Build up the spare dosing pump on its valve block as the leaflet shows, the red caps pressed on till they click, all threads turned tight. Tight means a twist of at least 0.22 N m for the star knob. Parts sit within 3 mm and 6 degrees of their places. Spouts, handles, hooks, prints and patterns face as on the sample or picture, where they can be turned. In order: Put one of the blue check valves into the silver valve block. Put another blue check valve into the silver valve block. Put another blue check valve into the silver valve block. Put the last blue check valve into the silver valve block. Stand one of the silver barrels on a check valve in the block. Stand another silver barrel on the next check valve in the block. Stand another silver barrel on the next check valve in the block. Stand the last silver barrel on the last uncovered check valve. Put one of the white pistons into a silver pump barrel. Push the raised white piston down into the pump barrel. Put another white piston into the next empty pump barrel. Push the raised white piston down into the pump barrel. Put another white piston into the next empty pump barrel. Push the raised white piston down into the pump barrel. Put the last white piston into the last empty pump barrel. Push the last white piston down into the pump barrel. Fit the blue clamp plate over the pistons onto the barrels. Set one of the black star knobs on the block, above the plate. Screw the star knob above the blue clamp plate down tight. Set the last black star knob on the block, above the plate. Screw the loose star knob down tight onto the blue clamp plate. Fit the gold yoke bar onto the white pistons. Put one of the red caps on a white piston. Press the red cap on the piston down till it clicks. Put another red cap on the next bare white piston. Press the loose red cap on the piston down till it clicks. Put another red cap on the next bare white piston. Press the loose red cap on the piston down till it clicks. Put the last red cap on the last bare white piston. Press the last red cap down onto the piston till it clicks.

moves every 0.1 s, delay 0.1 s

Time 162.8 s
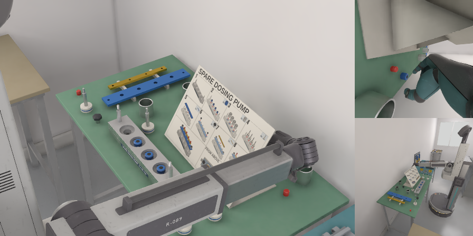C539 R588786565535571561413500550027t515516622i515579623m506536587r492531578l482532570e577743511

R496512522502492499500
R500510512501495500500
R502509504
R502506500
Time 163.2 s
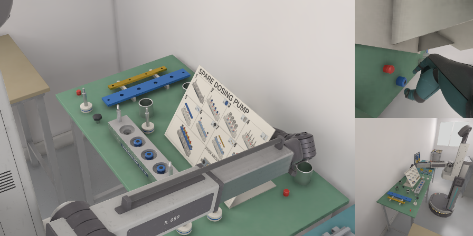C539 R586791573529570565409500541027t515516622i515579623m506536587r492531578l482532570e579747517

hold
hold
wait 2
R502503502
R502507505
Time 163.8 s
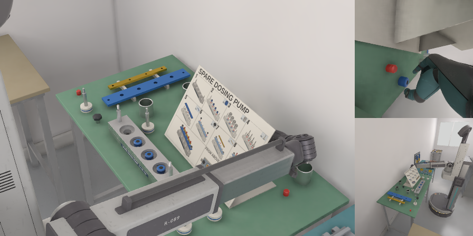C539 R587792574529570566408500540027t515516622i515579623m506536587r492531578l482532570e580749518

R503510507
R504510508
R504508508
R503507507
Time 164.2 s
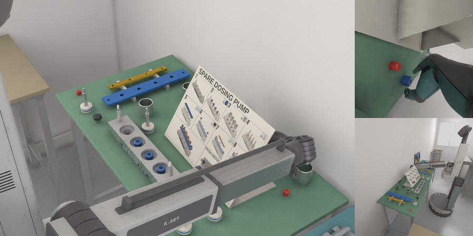C539 R588796577529570566409500540027t515516622i515579623m506536587r492531578l482532570e581753521

R503505504
R502503502
hold
hold
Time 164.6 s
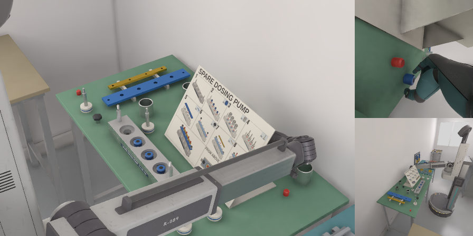C539 R589798579529570566408500540027t515516622i515579623m506536587r492531578l482532570e582754523

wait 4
R500500499
hold
hold
hold
R501499499t500505500i500499500
Rt500509500i500496500
Rt500512500i500492500
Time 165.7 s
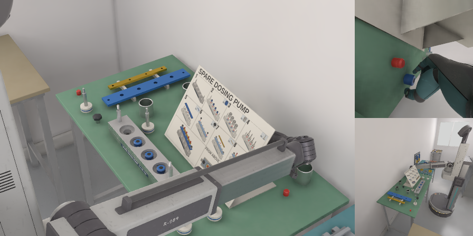C539 R589798579529570566409500540022t515520622i515578623m506536587r492531578l482532570e582754522

Rt500511500i500492500
R500500500t500505500i500492500
Rt500503500i500492499
Rt500502499
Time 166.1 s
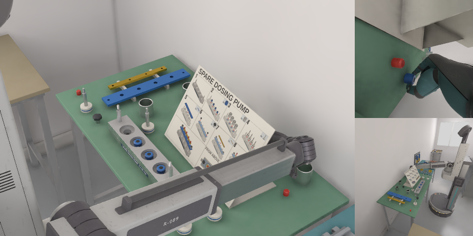C539 R589798579529570566408500540010t515528623i515569623m506536587r492531578l482532570e581754523

R501500499t501512496i501487498m500499497r500499497l501500498
R501499499t503520492i503481496m500498496r500499496l501499496
R501494499t502522492i503479495m500498496r500499496l502499496
R501489498t502522492i503477494m500498496r500499496l502499496
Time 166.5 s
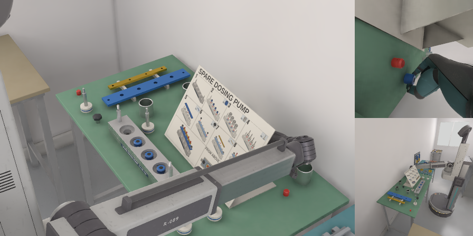C539 R589798579529570566409500540007t515529621i515568623m506534584r492530575l483531567e582754522

R500483492500501500500m500498496r500499496l502500496
R500479484500502500500i504477494m500498496r500499496l501499496
R500482472500502500500t502521492m500499496r500499496l501499496
R500488462500503500500m500499496r500499496l500500497
